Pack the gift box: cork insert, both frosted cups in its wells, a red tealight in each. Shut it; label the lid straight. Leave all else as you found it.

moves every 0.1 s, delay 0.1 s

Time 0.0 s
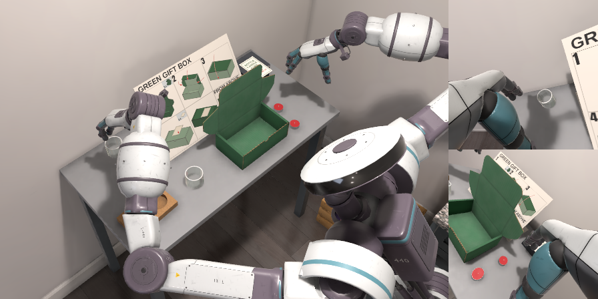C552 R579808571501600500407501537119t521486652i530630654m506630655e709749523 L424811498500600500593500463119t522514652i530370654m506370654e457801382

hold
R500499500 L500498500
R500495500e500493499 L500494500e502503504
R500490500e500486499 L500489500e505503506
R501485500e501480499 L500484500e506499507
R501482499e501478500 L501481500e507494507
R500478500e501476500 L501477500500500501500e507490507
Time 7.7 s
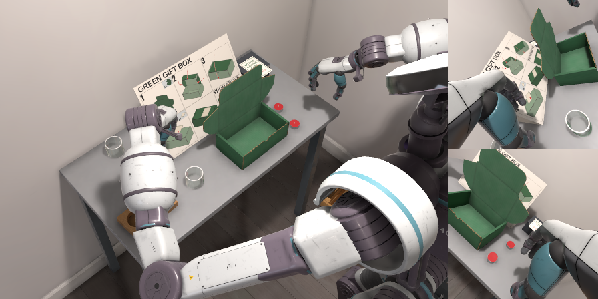C552 R591818558499600500416499554065t522515653i530600655m506602655e726734537 L455810494492600504475502403057t522479653i530403654m506401654e473781360

R460552490501496501500 L481546447499520501500i500499500
R462548492502496500500t500497500i500502500 L481545447499519501500
R473541494501497500500i500501500 L481544447499518500500
R484531497t500499500 L482543451499517500500
R495517499 L487537464500514501500
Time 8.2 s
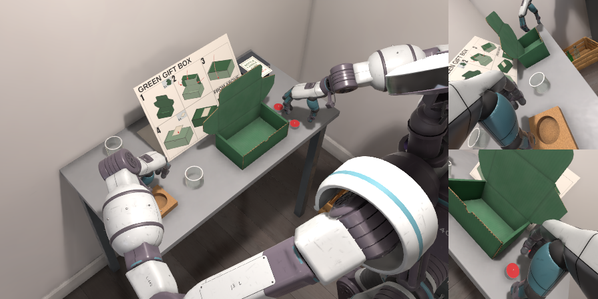C552 R572844553498600501412498548064t522516653i530600655m506601654e706760542 L444835464492599507442501419062t521483653i530401655m506401654e477781340

L493529478500510501500
R501500501 L497516490499506501500
L499506497
L499501501499500500500
hold
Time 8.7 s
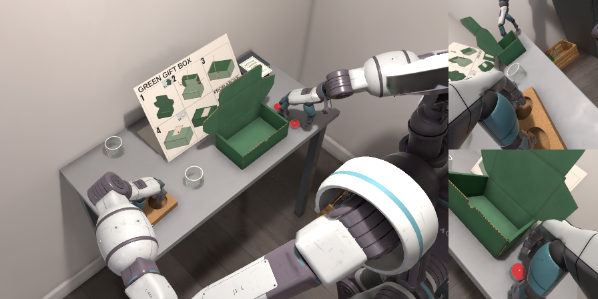C552 R571847553498600501412498548064t521516653i530600655m506601654e706761542 L442845456492599508432500427062t521483653i530401655m506401654e478782339

L500499500
hold
L500500500t500498500i500502500m500502500
L499506501t500495500i500505500m500505500
L498511501t500491500i500509500m500508500
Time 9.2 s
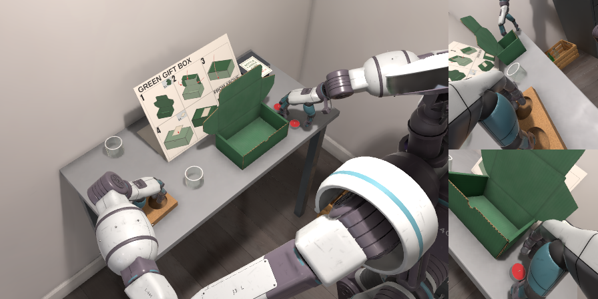C552 R571847553498600501412498548064t521516653i530600655m506601654e706761542 L442845456492599507432500427062t521483653i530401655m506401654e478782339

L498513501t500489500i500510500m500510500
L498513501t500489500i500511500m500511500
L499512500t500490500i500511500m500511500
L500510500t500490500i500511500m500511500
L500506500t500490500i500506500m500505500
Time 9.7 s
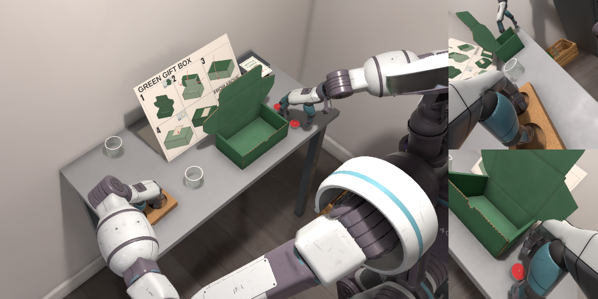C552 R571847553498600501412498548064t521516653i530600655m506601654e706761542 L441851457493599507432500427033t521469654i530416655m506416655e479785341

Lt500500499i500501500m500501500
Lt501496498i500503499m500501499
Lt501490497i500507498m500503499
Lt502486496i500509497m500504498
hold
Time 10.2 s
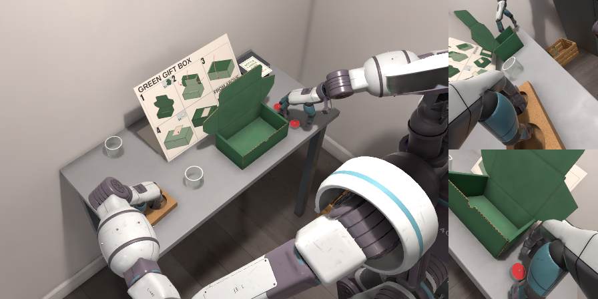C552 R571847553498600501412498548064t521516653i530600655m506601654e706761542 L441852457493599508432500427024t521465653i530421654m506420654e480785341

Lt502486496i500509497m500505498
Lt502486497i500509498
Lt501490498i500506499m500504499
L500492500
L501478500t501489497i500507498
L507462504t501490498i500506498
L518451510
L534456518499501500500t501489498i500507498
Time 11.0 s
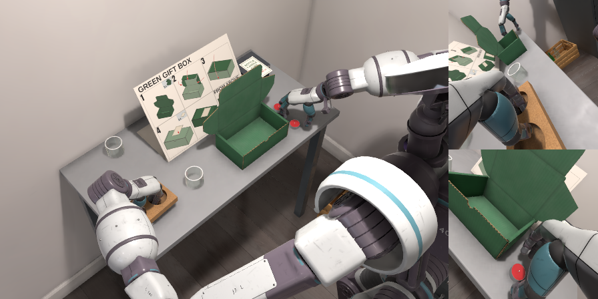C552 R571847553498600501412498548064t521516653i530600655m506601654e706761542 L444839458492599508432500427025t521466653i530421654m506420654e478781339

L547471524t502487497i500508498m500504499e497497504
L557487529t502486497i500509498m500505499e500505509
L559493531501501499500
L560495533501502499500
L559497534i500509497
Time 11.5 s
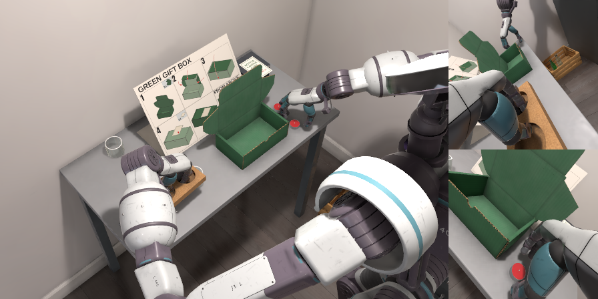C552 R571847553498600501412498548064t521516653i530600655m506601654e706761542 L471831472492599507431499428024t522465653i530422655m506421655e478784344

L557497536
L555497538500501500500
L553497542500502500500
L551496546
L548497548501501499500
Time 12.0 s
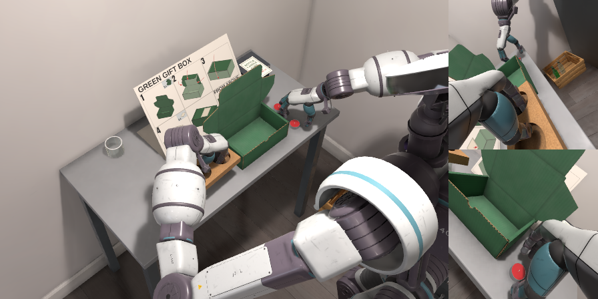C552 R571847553498600501412498548064t521516653i530600655m506601654e706761542 L496829490492599506429499429024t522465653i530422654m506421655e480792358

L544496551501501499500
L542497552501502500500
L541496554
L540497554
L538497553501501500500
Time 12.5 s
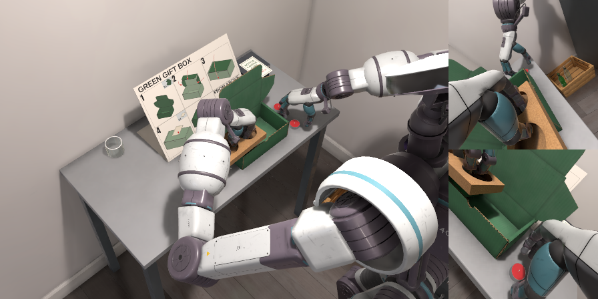C552 R571847553498600501412498548064t521516653i530600655m506601654e706761542 L520828519492599507428499431024t522465653i530422654m506421655e488799392

L532500544
L522505531
L512507516
hold
L500501500
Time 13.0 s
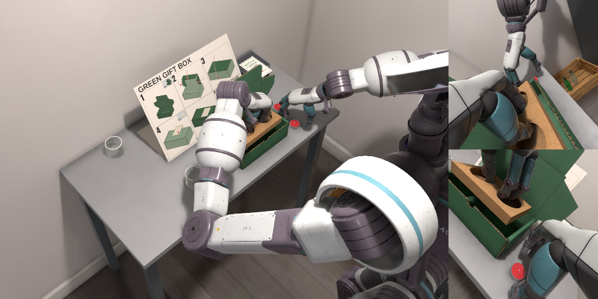C552 R571847553498600501412498548064t521516653i530600655m506601654e706761542 L530829533492599507427499431024t522465653i530422654m506421655e494800407

hold
hold
L499512503500501500500
L498525506500502500500
L498536505
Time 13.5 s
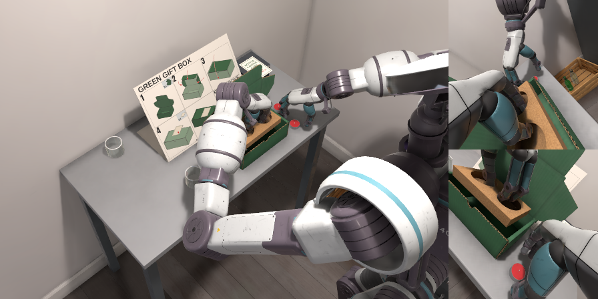C552 R571847553498600501412498548064t521516653i530600655m506601654e706761542 L530834534493599508426500432024t522465653i530422654m506421655e495801407

L499536503
L500533501
L500528500
L500522500
L500516500
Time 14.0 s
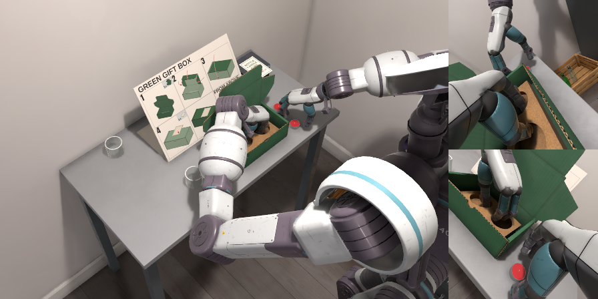C552 R571847553498600501412498548064t521516653i530600655m506601654e706761542 L530849535493599508426500433024t522465653i530422654m506421655e499805406

L500508500
hold
Lt500486497m500505498
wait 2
Lt500493498i500504499m500502499
Lt501500500i500499500m500500501
L499501500t500501500m500499500
L499498500i500499500
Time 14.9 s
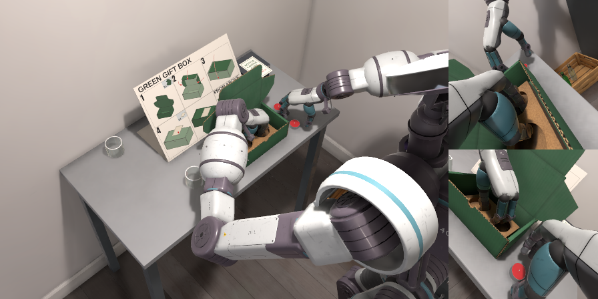C552 R571847553498600501412498548064t521516653i530600655m506601654e706761542 L530851535493599508426500433026t522467653i530421654m506420655e500806405

L499486500500499500500t500501500i500499500m500499500
L499471498500498499500i500499500m500499500
L494453493501496499500t500505500i500495500m500494500
L487446485501495499500t500507500i500491500m500491500
L475455470501494499500t500510500i500488500m500489500
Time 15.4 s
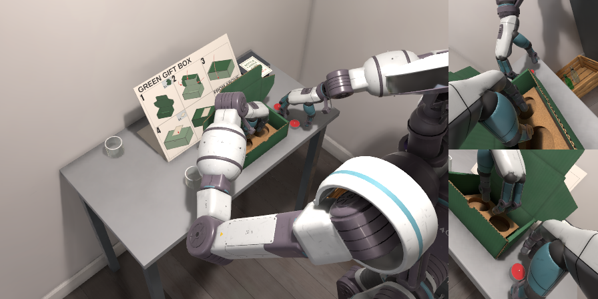C552 R571847553498600501412498548064t521516653i530600655m506601654e706761542 L528838534493599509429501430033t522470653i530417654m506416655e497804404

L465474456501494498500t500510500i500488500m500489500
L457493448501494498500t500511500i500489500m500489500
L454501446501495498500t500511500i500489500m500489500
L454505445501495499500t500512500i500489500m500489500
L455506446501495499500t500512500i500489500m500489500
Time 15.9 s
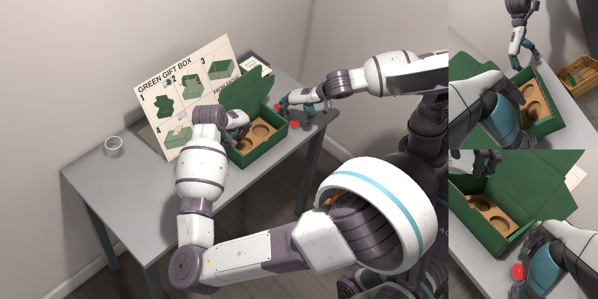C552 R571847553498600501412498548064t521516653i530600655m506601655e706761542 L507829508494599511437505423070t521487654i530397655m506397655e486799375

L456506447500495499500t500509500i500491500m500491500
L455506447500495498500i500494500
L455506446500495498500
L454506447501495499500
L452506451501494499500
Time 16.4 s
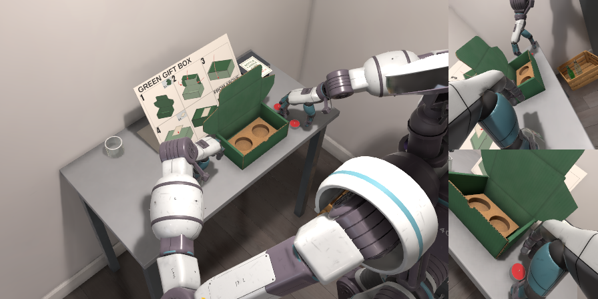C552 R571847553498600501412498548064t521516653i530600655m506601655e706761542 L487831484496599512443508418088t521496654i530388655m506388655e483793350

L448506457501494499500
L441506473501494499500
L436506491501493499500
L436505514501493499500
R499501501500499500500 L440504532501493499500
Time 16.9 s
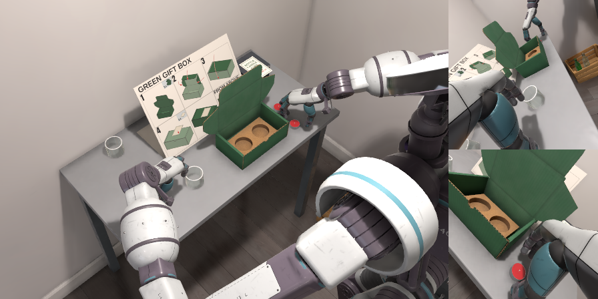C552 R571847553498600501412498548064t521516653i530600655m506601654e706761542 L455834471496599515454512412088t521497654i530388655m506388655e481786337

L446503546501494499500
L450503551501494500500
R501500500 L453502553501495501500
L453501552501495501500
L452501553501494501500
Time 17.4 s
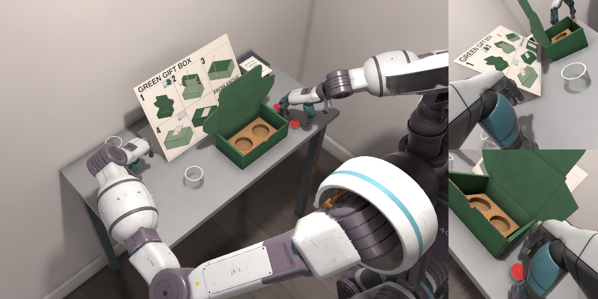C552 R571847553498600501412498548064t521516653i530600655m506601654e706761542 L432836492498599517462515409088t521497654i530388655m506388655e478789362

L452502552501494501500e493482572
L456502550501495501500
L459500546501495501500
L469504537501496501500
L478509526501496501500
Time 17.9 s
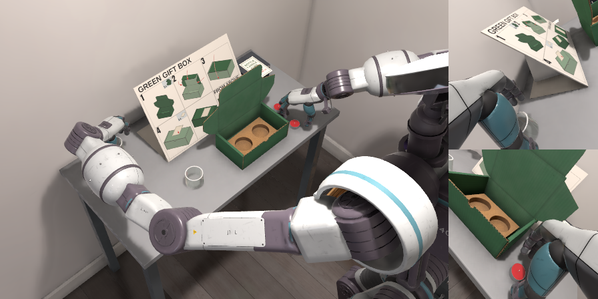C552 R571847553498600501412498548064t521516653i530600655m506601654e706761542 L408837517499598519470518406088t521497654i530388655m506388655e475776405

L488510515
hold
hold
hold
hold
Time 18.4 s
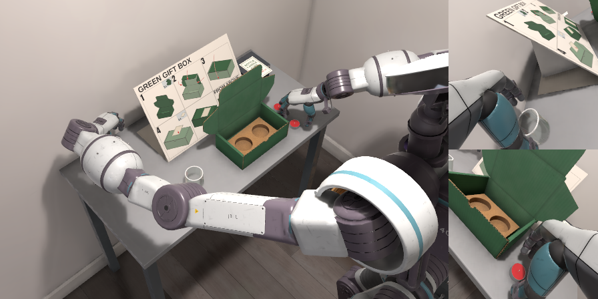C552 R571847553498600501412497548064t521516653i530600655m506601655e706761542 L405840521497598519472518406088t521497654i530388655m506388655e476773413

L501506502500500501500t500499500i500502500m500502500
L501512502t500496500i500506500m500505500
L501515502499500501500t500492500i500509500m500509500
L500513501t500490500i500510500m500511500
L500511500t500490500i500511500m500511500
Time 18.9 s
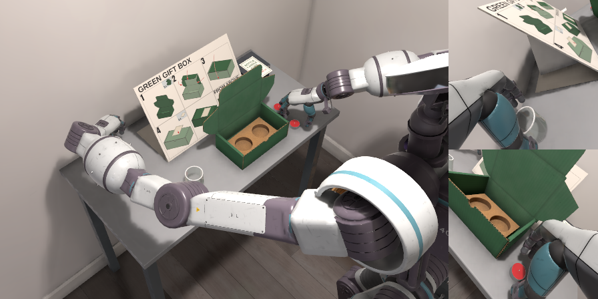C552 R571847553498600501412498548064t521516653i530600655m506601654e706761542 L405844521496598519472517405076t521491654i530395655m506395655e477774415

L500511500t500490500i500511500m500511500
L500506500t500491500i500510500m500506500
Lt500491500i501500500m500506500
Lt500499499i500501499m500501499
L500502500t501494499i500505499m500503499
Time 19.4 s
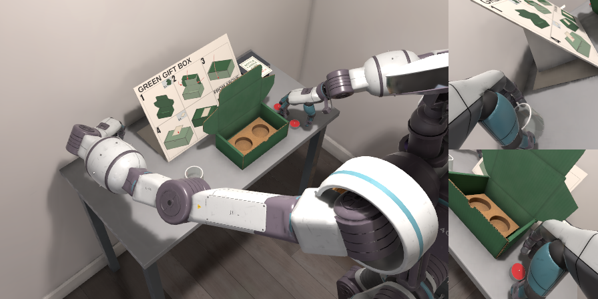C552 R571847553498600501412497548064t521516653i530600655m506601654e706761542 L405847521496598518472517405057t521482654i530404655m506405655e478773417

Lt501489498i499510498m500505498
Lt501488499i500509499
Lt501486499i500510499m500506499
Lm500506499
hold
L500493500
L500478500501499500500
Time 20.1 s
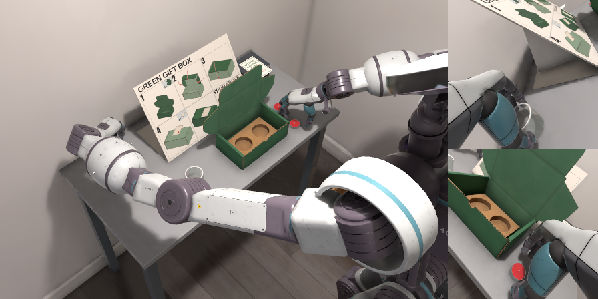C552 R571847553498600501412497548064t521516653i530600655m506601654e706761542 L405847521496598518472516405055t521482653i530407654m506407654e478773417

L501459500501498500500
L502442499500497500500e486498468
L511438496500497500500e486498463
L524443492500497500500e488504455
L540458487501497499500e494513449
